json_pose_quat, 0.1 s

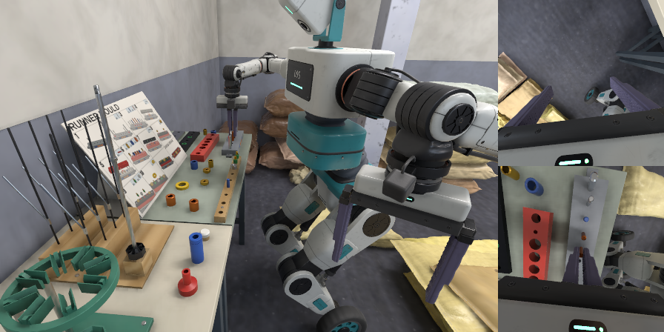R 299 -340 62, 0 0 -100, -96 28 0, 8. L 180 520 116, 0 0 -100, 71 -71 0, 128. Base. Camera 450 772 450, -18 -88 -44, -98 19 1
{"right": {"position": [0.299, -0.340, 0.062], "rotation": [0.001, 0.601, -0.799, 0.000], "gripper": 0.008}, "left": {"position": [0.180, 0.520, 0.116], "rotation": [0.000, -0.924, -0.383, -0.002], "gripper": 0.128}, "base": [0.000, 0.000, 0.000]}

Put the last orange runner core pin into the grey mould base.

{"right": {"position": [0.299, -0.340, 0.056], "rotation": [0.000, 0.601, -0.799, 0.001], "gripper": 0.000}}
